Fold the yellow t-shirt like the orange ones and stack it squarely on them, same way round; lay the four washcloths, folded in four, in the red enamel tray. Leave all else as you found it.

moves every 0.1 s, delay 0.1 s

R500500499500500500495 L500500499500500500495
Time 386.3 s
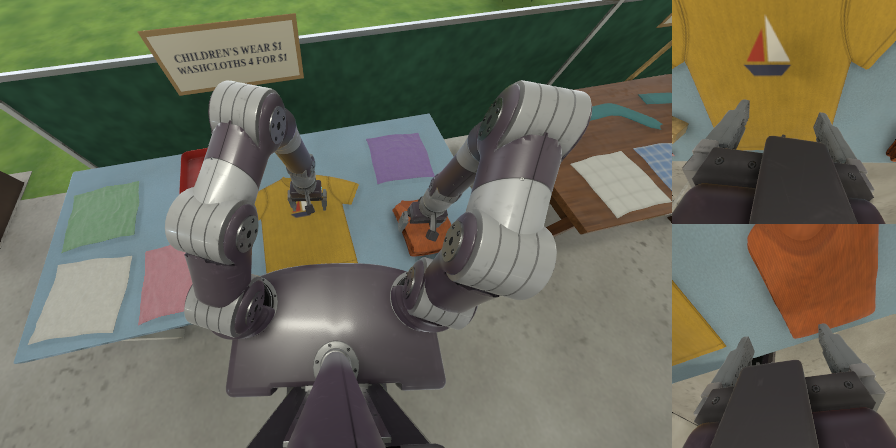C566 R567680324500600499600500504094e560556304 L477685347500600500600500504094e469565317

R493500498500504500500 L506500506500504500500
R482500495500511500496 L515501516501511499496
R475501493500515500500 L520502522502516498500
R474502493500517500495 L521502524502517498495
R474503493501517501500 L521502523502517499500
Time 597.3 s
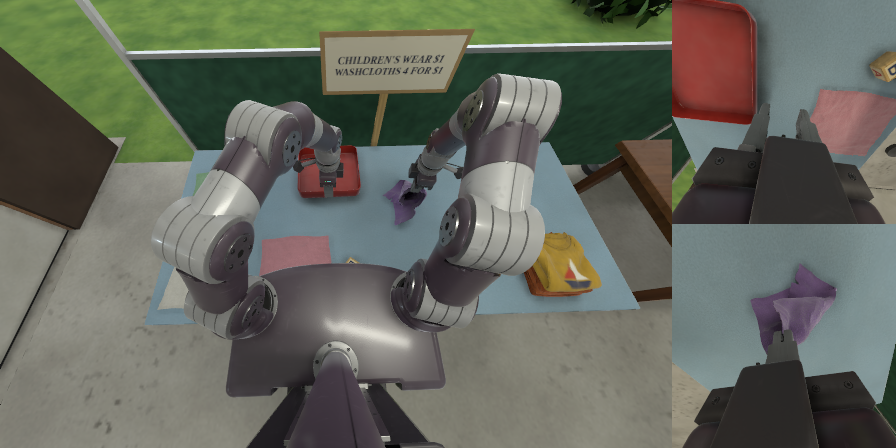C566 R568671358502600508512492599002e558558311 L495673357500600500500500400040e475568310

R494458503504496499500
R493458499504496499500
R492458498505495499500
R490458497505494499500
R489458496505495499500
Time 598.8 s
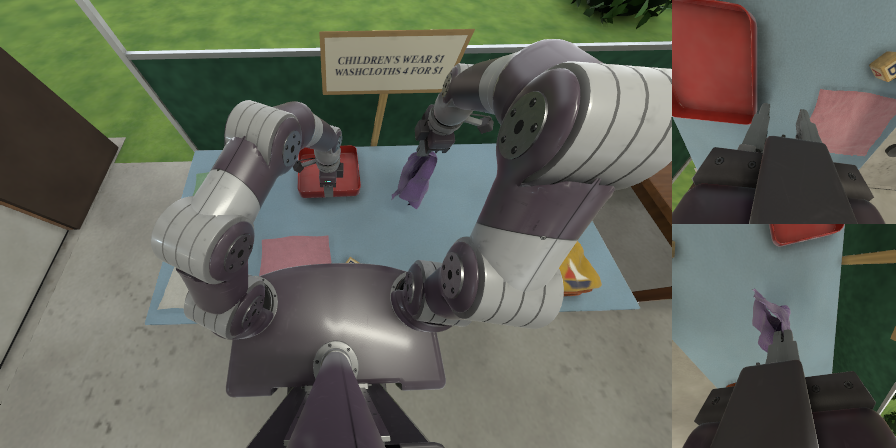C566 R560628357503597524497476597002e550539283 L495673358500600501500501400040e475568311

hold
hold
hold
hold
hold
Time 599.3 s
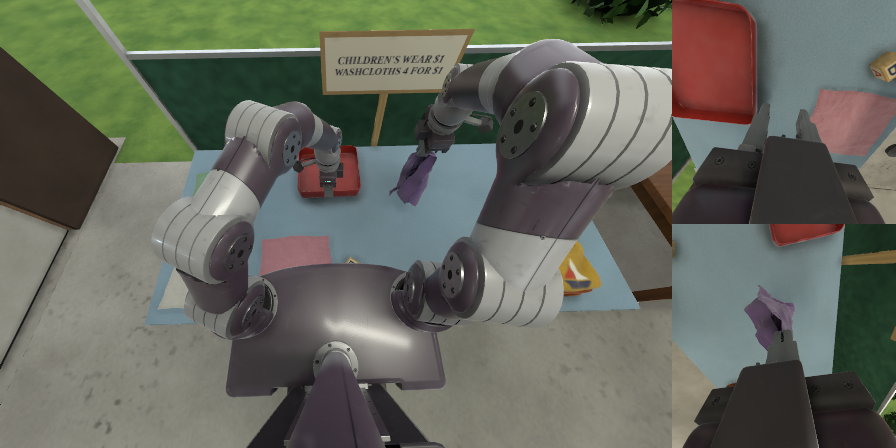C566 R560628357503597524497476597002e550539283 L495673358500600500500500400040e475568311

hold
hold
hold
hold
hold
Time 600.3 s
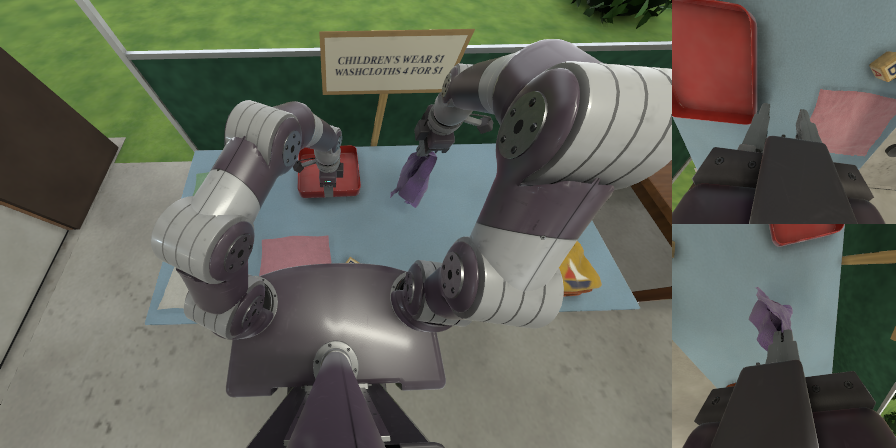C566 R560628357503597524497476597002e550539283 L495673358500600500500500400040e475568311

hold
hold
hold
hold
hold
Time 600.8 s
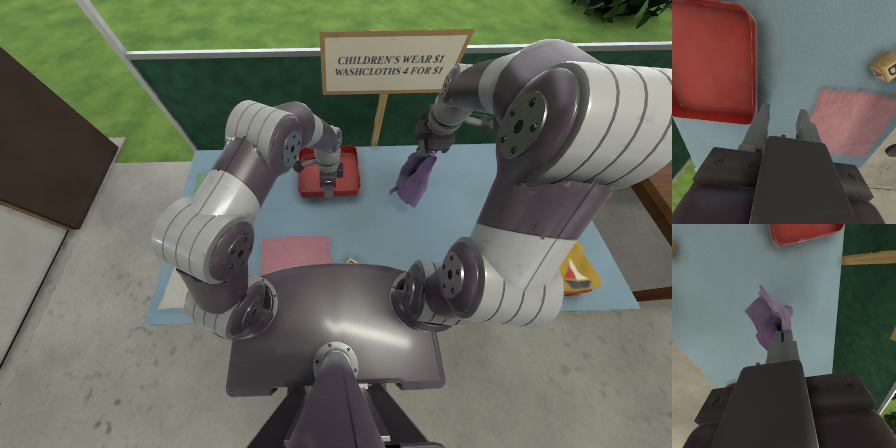C566 R560628357503597524497476597002e550539283 L494673358500600500500500400040e475568311

hold
hold
hold
hold
hold
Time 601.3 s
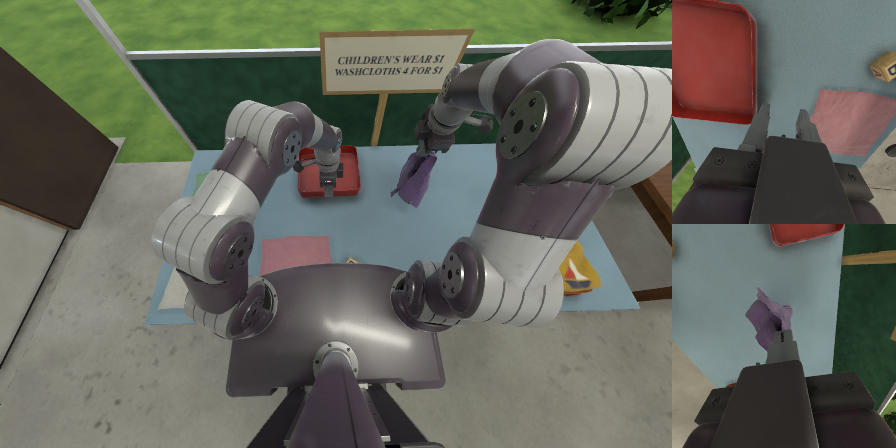C566 R560628357503597524497476597002e550539283 L495673358500600500500500400040e475568311

hold
hold
hold
hold
hold
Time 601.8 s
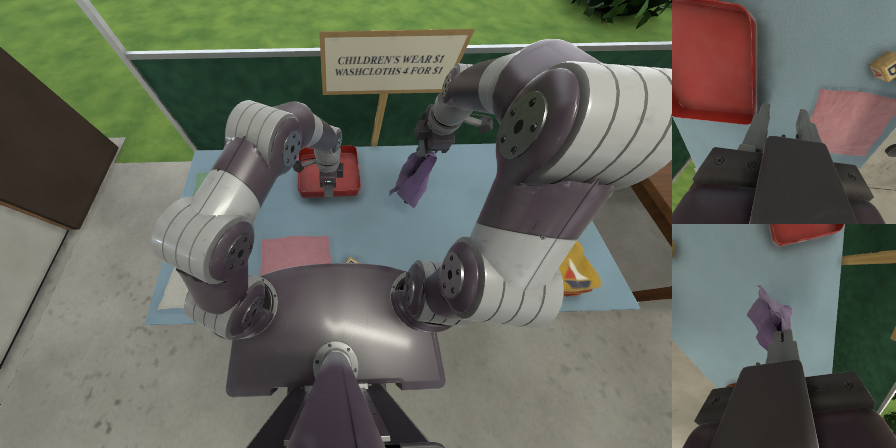C566 R560628357503597524497476597002e550539283 L495673358500600500500500400040e475568311

hold
hold
hold
hold
hold
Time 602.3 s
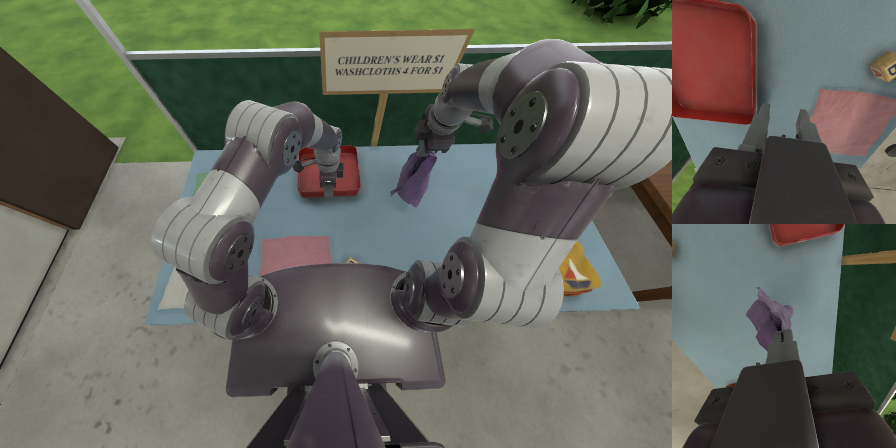C566 R560628357503597524497476597002e550539283 L494673358500600500500500400040e475568311

hold
hold
hold
Re500505497 L511495497501499494504e497498493
L523490494503497487507
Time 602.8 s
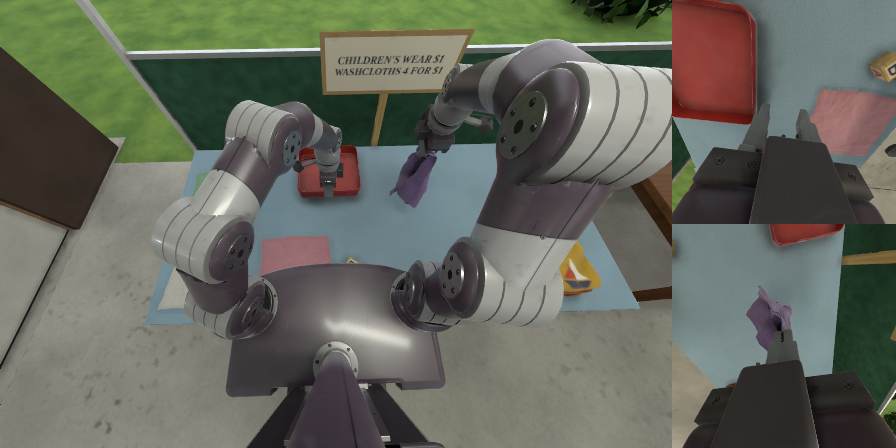C566 R560628357503597524497476597002e550538283 L495672357501600501500501400040e475568310

L528488492504497485500
L528489492503497485503
L528491494503497484500
L528492495504497484504
L527493496504497484500
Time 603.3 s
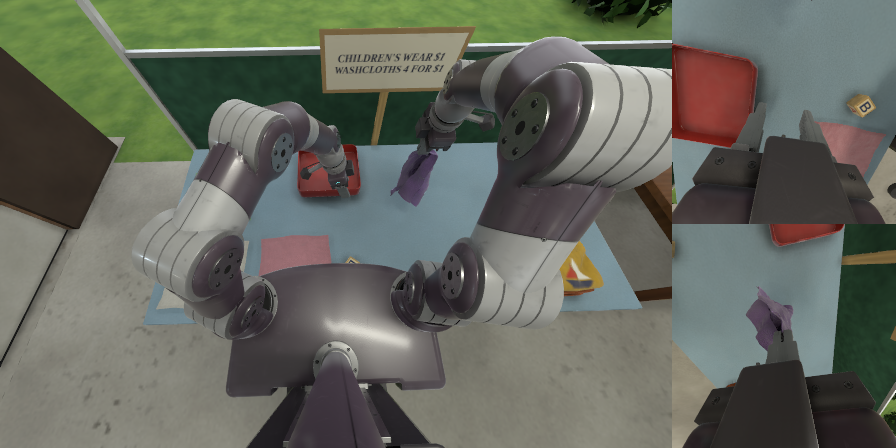C566 R559626357503597524497476597002e550538282 L510665355527596508507506400054e473563304

L527495496503497484500
R500500499501499500500 L527497497502497484500
L528498498501498484500
L528499499500499484500
L527499499499499483500
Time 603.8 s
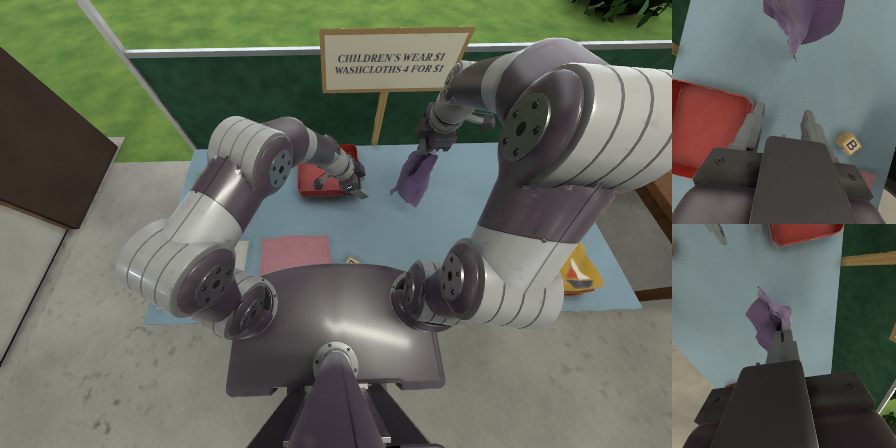C566 R560626357503597525496475597002e550538282 L524664353552585514514508401054e473566300

L527499499499499483500
L527499500500499483500
L527500500500499483500
L525500500499499484500
L516499499500500490500
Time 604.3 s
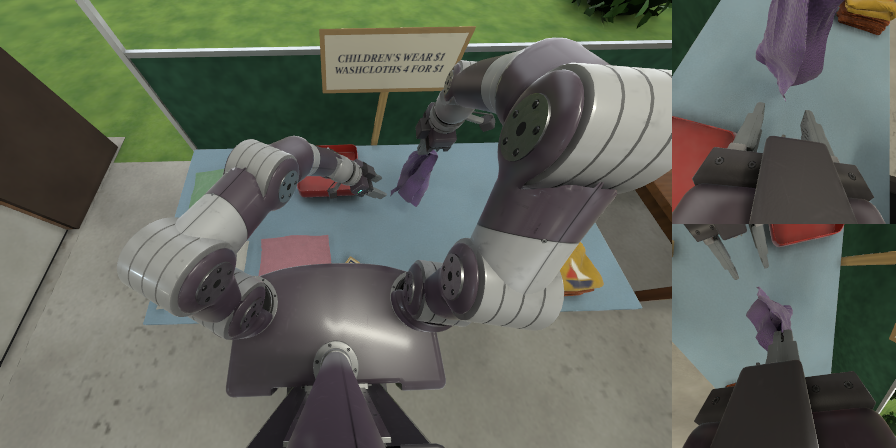C566 R560626357503597525496475597002e550538282 L538663354574566514517501402054e473577301

hold
L500500499
L499500500500500499500
hold
hold
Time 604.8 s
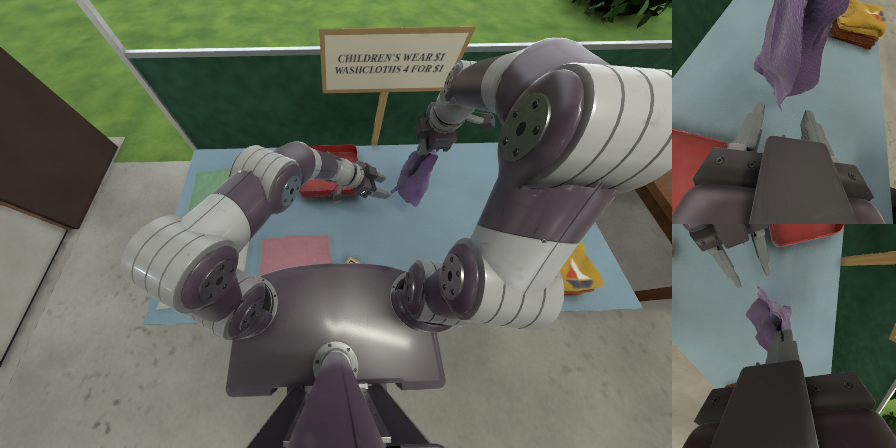C566 R560626357503597525496475597002e550538282 L541663354578562514518500402054e474580301

L504507500500500500497
L507513502500500500494
L509516503
L511515503
L514516503
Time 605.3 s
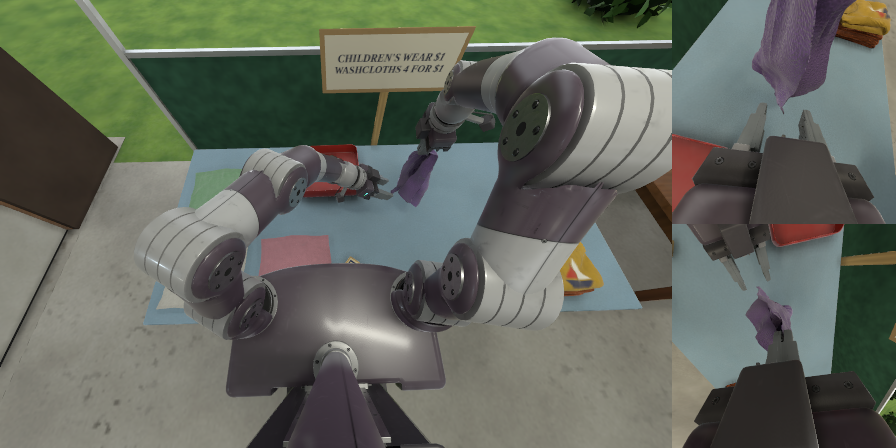C566 R560626357503597525496475597002e550538282 L544668355578562514517500402048e476584303

L517517503500500500496
L517515502
L514510502
L508505501
hold
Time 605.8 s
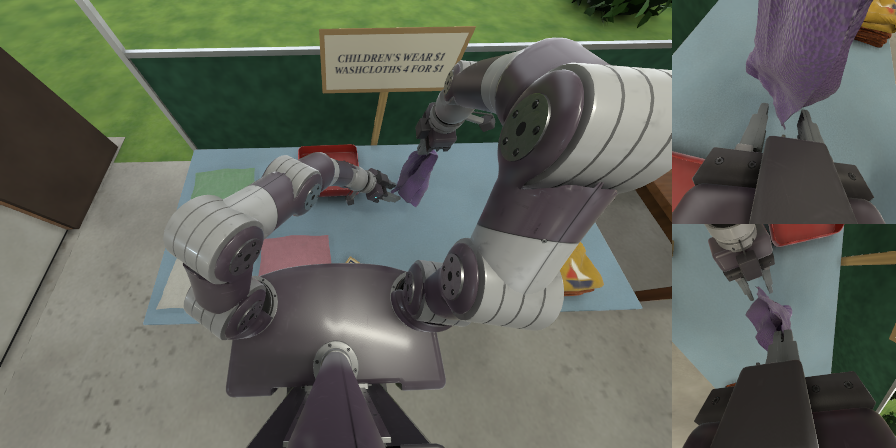C566 R560626357503597525496475597002e550538282 L552675356578562513517500401044e481592306

hold
L499500499500500500460
L500500499500500500460
L500500499500500500474
hold
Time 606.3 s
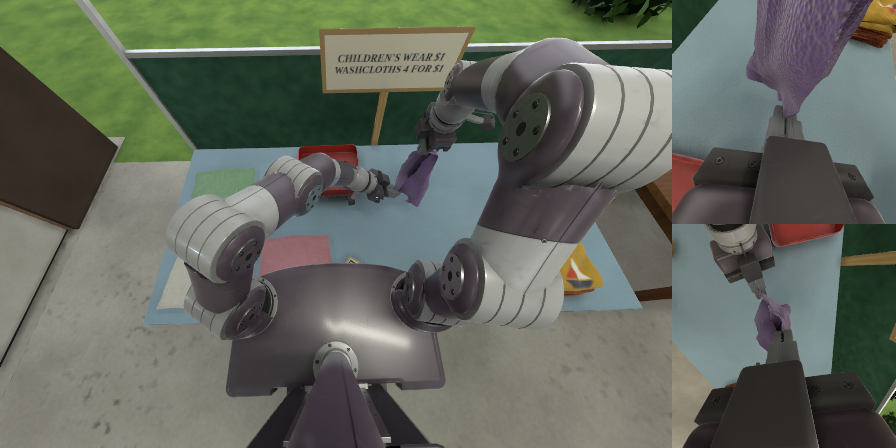C566 R560626357503597525496475597002e550538282 L553676356577562514517500401006e482592306

hold
hold
hold
hold
hold
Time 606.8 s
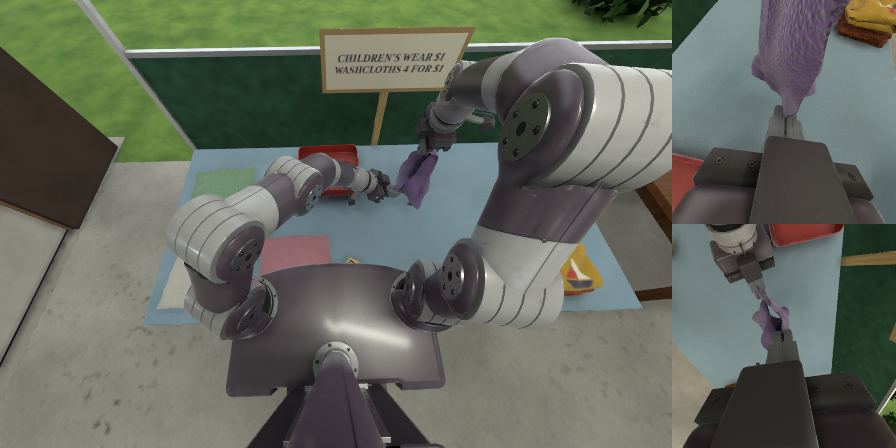C566 R560626357503597525496475597002e550538282 L553676356577562513517500401006e482592306

hold
hold
hold
hold
hold
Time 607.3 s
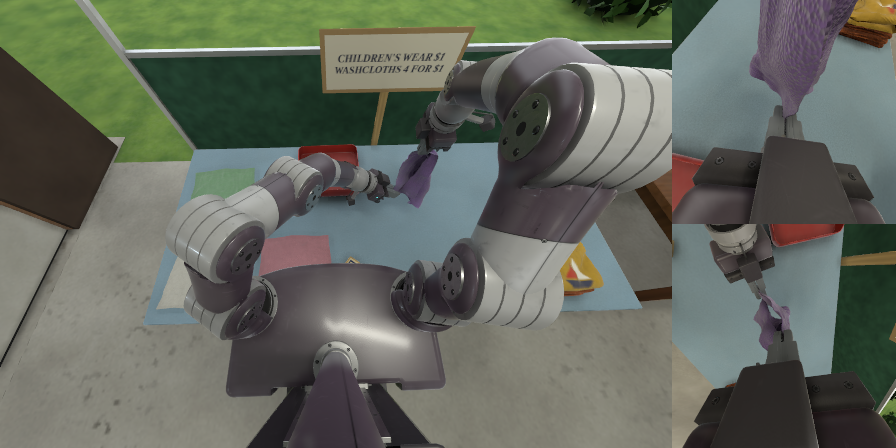C566 R560626357503597525496475597002e550538282 L553676356577562513517500401006e482592306

R501500499 L498499500501500501500
R507501499499500500500 L491493499501500506500
R514502499497500499500 L483486498501501513500
R518503498497500499500 L481482498502501516500
R519505498497500499500 L481481498502501517500
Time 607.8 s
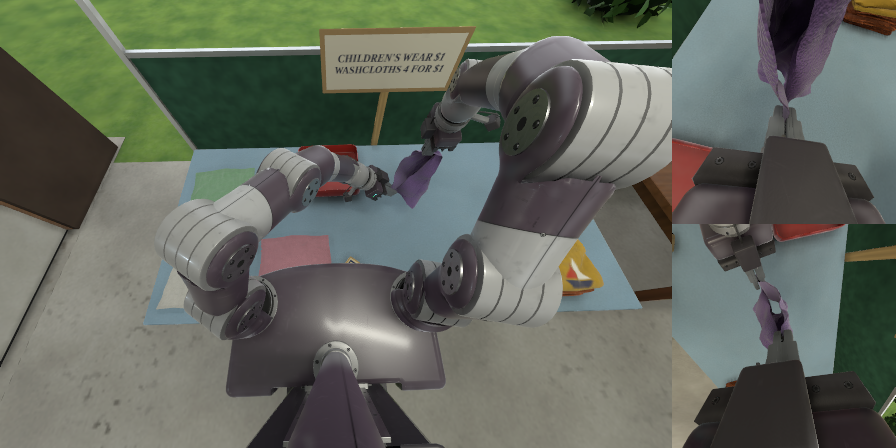C566 R564627357503598522496478598002e551539284 L548672356570570514516504401006e481586305

R518507498497501499500 L482482498502501517500
R517508498497501499500 L484482498501501517500
R516510498497500499500 L486482498500501517500
R516512498497499499500 L487482498500501517500
R516516498497500500500 L488482498499502516500
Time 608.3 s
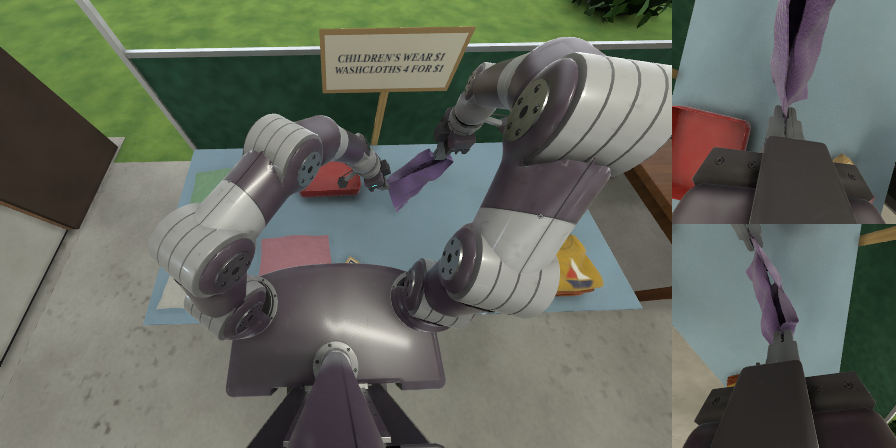C566 R573631356504599516496484599002e554540288 L540662355547587515512510401006e483568303

R516519499497500500500 L489482498499502516500
R515522499497500500500 L489482498499501516500
R514525499498500500500 L490482498499501516500
R514527498498500500500 L491483498498501517500
R513527498498500500500 L493484498499501516500
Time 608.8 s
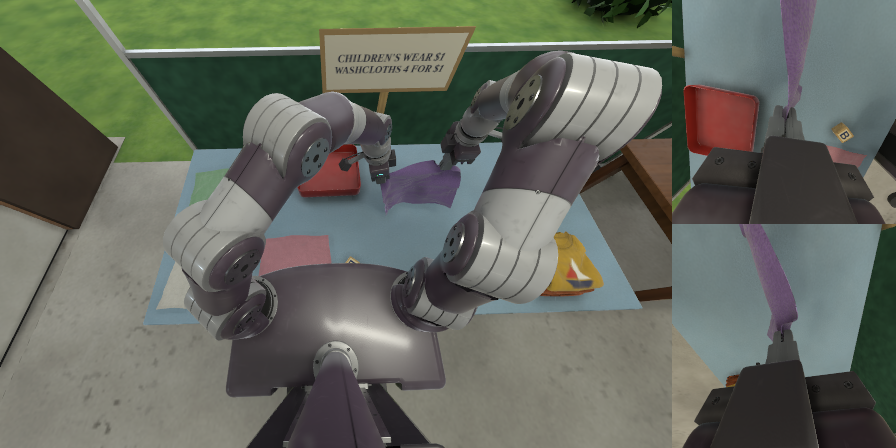C566 R581643356503599511496489599002e559545296 L535652354521597512506511401006e486560302

R508518499 L496490499499501510500
L497496499
hold
hold
hold
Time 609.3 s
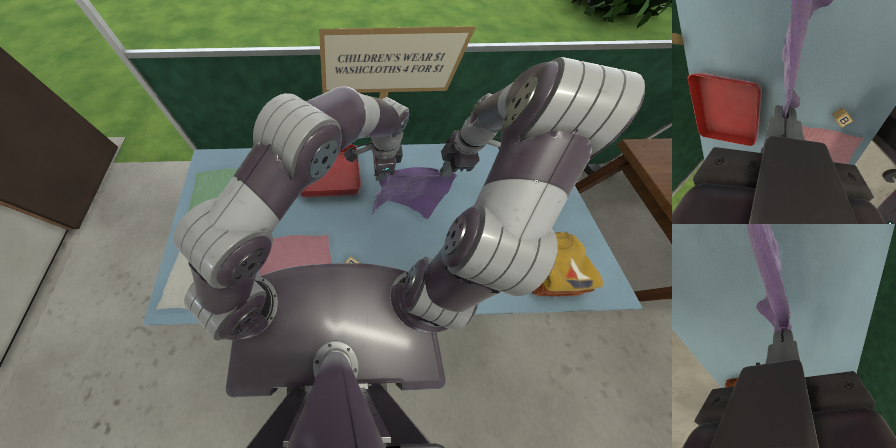C566 R584649356502600509496491600002e562548300 L534649354509599510504510401006e489560301

R502499500500500499500
R501499500
hold
hold
hold
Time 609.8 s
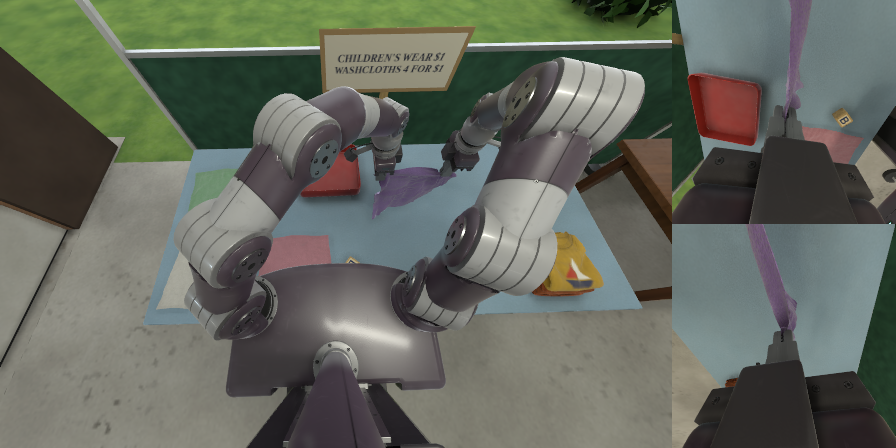C566 R584649356501600509496491600002e562548300 L534649354509599510504510401006e489560301

hold
hold
hold
hold
hold
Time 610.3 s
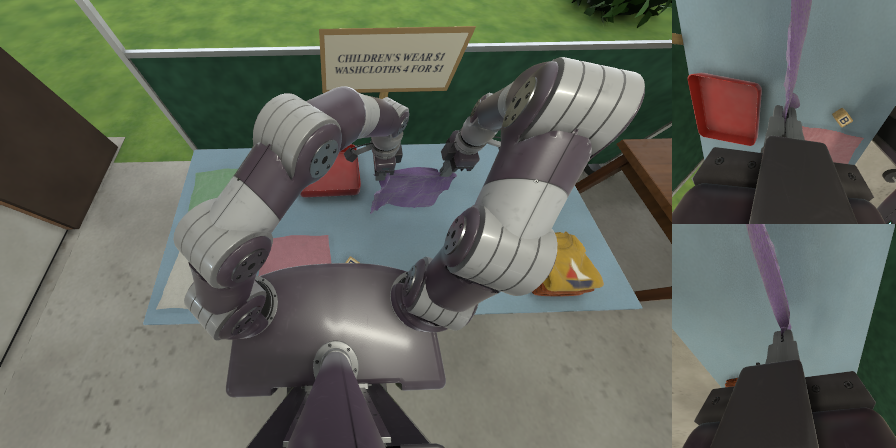C566 R584649356501600509496491600002e562548300 L534649354509599510504510401006e489560301

hold
hold
hold
hold
hold
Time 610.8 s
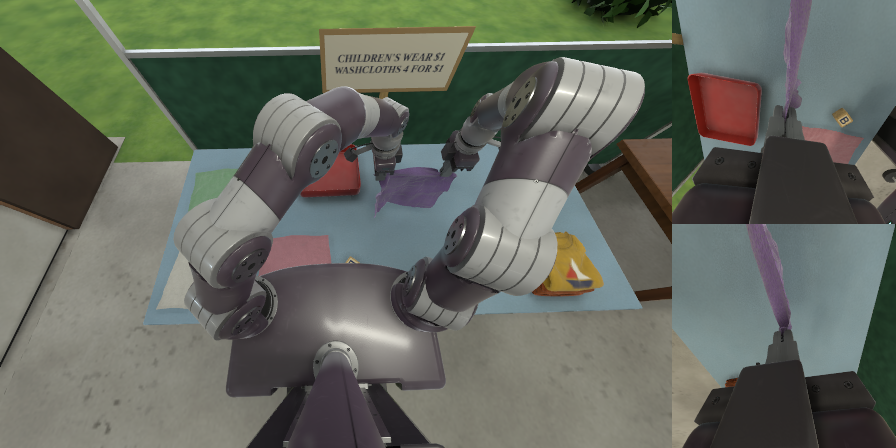C566 R584649356501600509496491600002e562548300 L534649354509599510504510401006e489560301

hold
hold
hold
hold
hold
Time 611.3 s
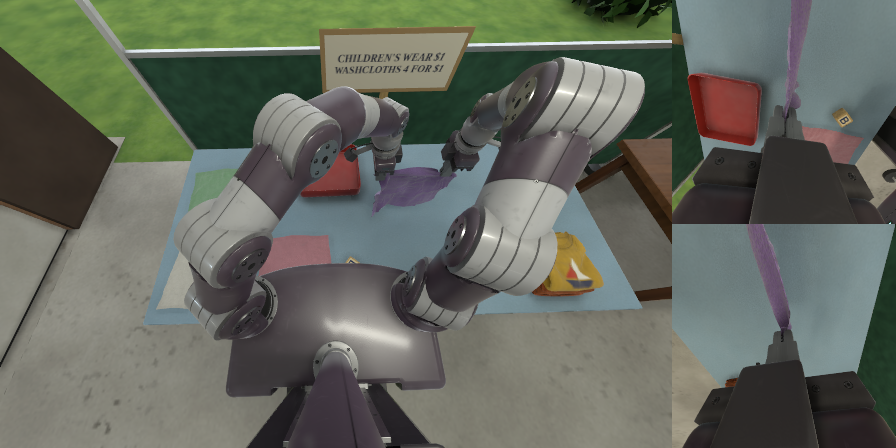C566 R584649356501600509496491600002e562548300 L534649354509599510504510401006e489560301

hold
hold
hold
hold
hold
